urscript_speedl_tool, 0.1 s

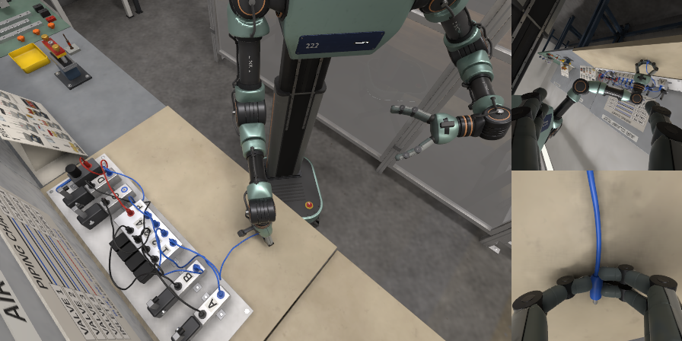R 42 963 313, 4 100 5, -51 -3 86, 6, tips 0 -13 127, 12 10 129, -12 11 130. L 442 651 522, -93 34 12, 2 36 -93, 126, tips 0 75 145, 12 -74 147, -12 -74 147. Base. Camera 1780, 2 86 51, 100 -2 0

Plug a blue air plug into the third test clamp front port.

speedl(in_tool([0.004, 0.006, -0.079, 0.17, 0.08, -0.10]), a=5) # right
rq_move(255) # right
set_thumb([0.000, 0.000, 0.000]) # right
set_index([0.000, 0.000, 0.000]) # right
set_middle([0.000, 0.000, 0.000]) # right
speedl(in_tool([-0.001, 0.004, 0.001, 0.00, 0.00, 0.00]), a=5) # left
rq_move(0) # left
set_thumb([0.000, 0.000, 0.000]) # left
set_index([0.000, 0.000, 0.000]) # left
set_middle([0.000, 0.000, 0.000]) # left
set_base([0.000, 0.000, 0.00])
